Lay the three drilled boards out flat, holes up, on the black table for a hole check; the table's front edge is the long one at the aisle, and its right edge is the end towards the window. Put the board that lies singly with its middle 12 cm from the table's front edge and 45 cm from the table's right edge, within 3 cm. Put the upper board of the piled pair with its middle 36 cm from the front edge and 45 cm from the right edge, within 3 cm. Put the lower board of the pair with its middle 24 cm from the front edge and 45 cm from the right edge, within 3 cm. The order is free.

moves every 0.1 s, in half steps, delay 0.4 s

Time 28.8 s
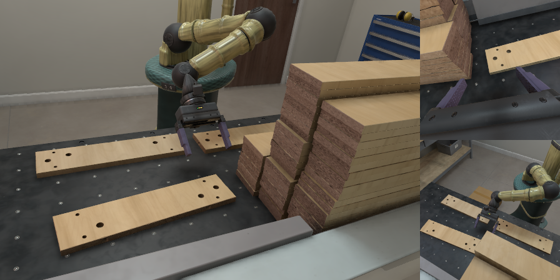C531 R513616438540559430413500450110e545552522

R535506542502462500500e499490504
R535504544502462500500e501492506
R535504544502462500500e497486507
R535504544502462498500e489468506
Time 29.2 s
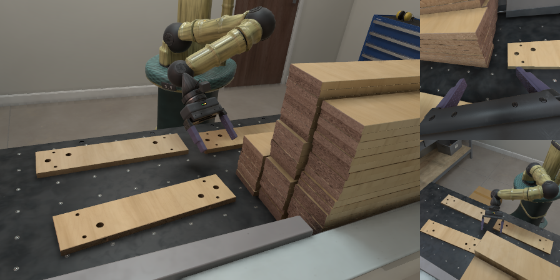C531 R520616448558560444431500428110e543551521

R533504542502462498500e476448505
R533504544500462500500e479450508
R533504544500462500500e484456511
R533504544502462500500e486464511
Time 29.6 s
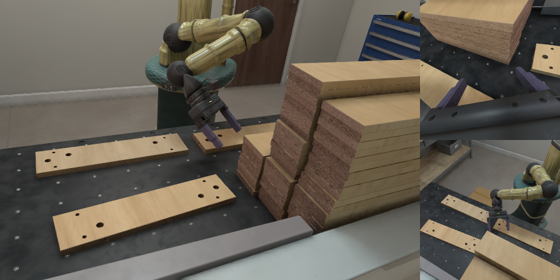C531 R528617458571560463454500411110e543550521

R531504543502462500500e484462511
R533504542502462500500e491468514
R532504540500462500500e503482516
R530506541500462500500e503482516
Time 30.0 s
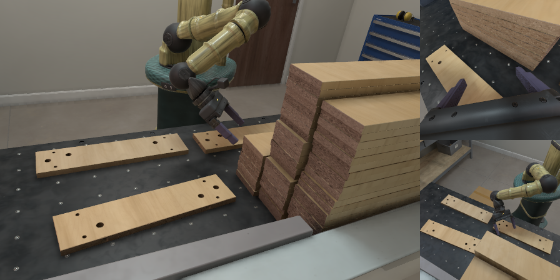C531 R534617467578559481477500403110e538542521

R529508541502464500500e496478513
R528508539502464500500
R525512534500468502500
R521514524500474502500
